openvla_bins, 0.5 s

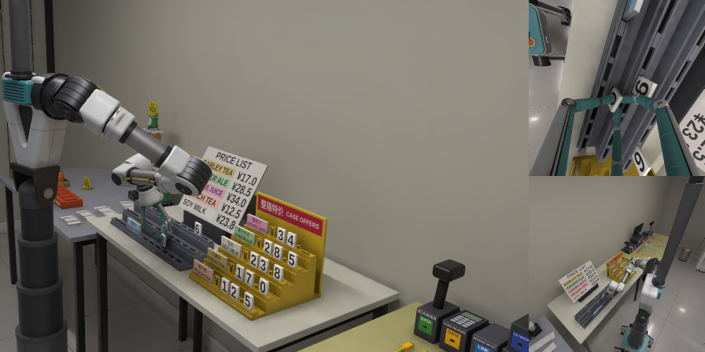R -373 224 1990, 24 89 39, 85 -39 36, 13, tips 0 -13 199, 11 6 200, -11 7 200. Base. Camera 774, 6 -97 -24

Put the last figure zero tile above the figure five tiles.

129 114 124 128 128 128 9 128 126 128 128 128 128 133 125 128 128 128 128
